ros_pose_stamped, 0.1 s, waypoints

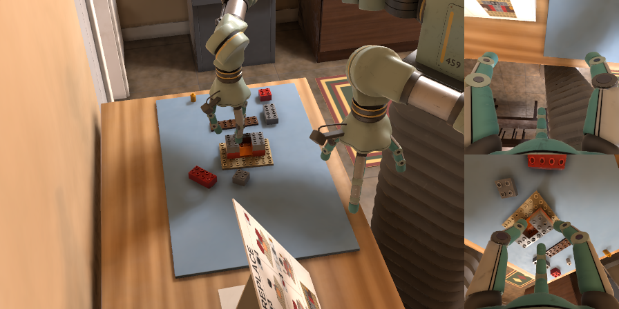R 433 -409 99, 0 0 -100, -32 -95 0, 50, tips 0 -36 155, 27 16 154, -27 15 153. L 482 -2 245, 0 0 -100, 0 -100 0, 142, tips 0 82 147, 71 -41 147, -71 -41 147. Base. Camera 1209 457 1066, -49 -55 -67, -72 69 -4
right_pose: {position: {x: 0.4327, y: -0.4088, z: 0.0990}, orientation: {x: 0.987, y: -0.162, z: 0.001, w: 0.000}}
right_gripper: {position: 0.0503}
right_thumb: {thumb_x: 0.0000, thumb_y: -0.0365, thumb_z: 0.1546}
right_index: {index_x: 0.0274, index_y: 0.0160, index_z: 0.1537}
right_middle: {middle_x: -0.0275, middle_y: 0.0148, middle_z: 0.1531}
left_pose: {position: {x: 0.4821, y: -0.0016, z: 0.2449}, orientation: {x: -1.000, y: -0.001, z: 0.001, w: 0.000}}
left_gripper: {position: 0.1421}
left_thumb: {thumb_x: 0.0000, thumb_y: 0.0820, thumb_z: 0.1466}
left_index: {index_x: 0.0711, index_y: -0.0410, index_z: 0.1465}
left_middle: {middle_x: -0.0711, middle_y: -0.0410, middle_z: 0.1465}
base: {forward: 0.0000, left: 0.0000, turn_left: 0.000}

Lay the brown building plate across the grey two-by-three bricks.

right_pose: {position: {x: 0.4325, y: -0.4086, z: 0.0982}, orientation: {x: 0.987, y: -0.162, z: 0.001, w: 0.000}}
right_gripper: {position: 0.1421}
right_thumb: {thumb_x: 0.0000, thumb_y: -0.0798, thumb_z: 0.1476}
right_index: {index_x: 0.0718, index_y: 0.0411, index_z: 0.1468}
right_middle: {middle_x: -0.0715, middle_y: 0.0410, middle_z: 0.1467}
left_pose: {position: {x: 0.4823, y: -0.0017, z: 0.2447}, orientation: {x: -1.000, y: -0.001, z: 0.001, w: 0.000}}
base: {forward: 0.0001, left: -0.0002, turn_left: 0.000}
